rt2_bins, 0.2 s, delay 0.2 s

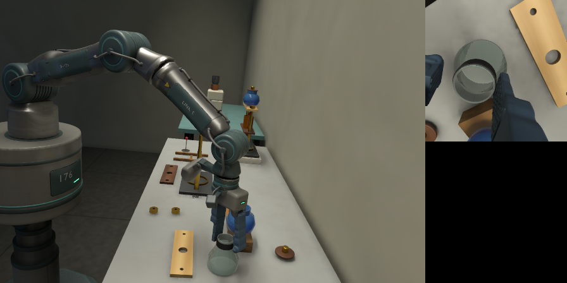R 735 -117 81, -1 -1 -100, -89 46 0, 60. Base. Camera 886 -836 557, -25 92 -29, 95 29 10

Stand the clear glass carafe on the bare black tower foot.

0 128 128 128 128 128 128 162 128 128 128
